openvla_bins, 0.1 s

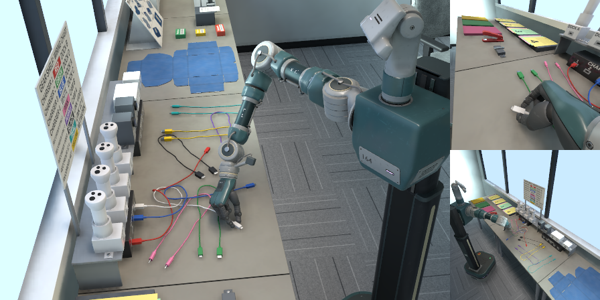R 30 226 1698, 37 90 24, -69 44 -57, 5, tips 17 32 125, 16 60 126, 6 45 63, -10 42 56, -22 42 51. Base. Camera 1168, -5 -82 -57

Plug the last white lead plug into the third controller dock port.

128 126 128 128 128 128 21 128 127 128 128 129 128 128 128 128 128 128 128 128 128 128 128 128 128
